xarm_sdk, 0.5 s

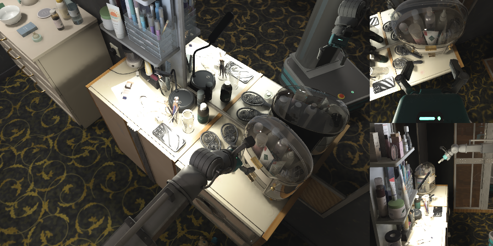R 442 729 328, 51 54 -67, 73 -69 -1, 70. Camera 400 340 1125, -19 49 -85, 95 29 -4
arm.set_servo_cartesian([441.6, 728.6, 328.1, -179.4, -47.8, 46.0])
arm.set_gripper_position(845)

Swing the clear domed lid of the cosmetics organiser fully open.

arm.set_servo_cartesian([447.6, 726.5, 327.2, -179.9, -47.5, 47.0])
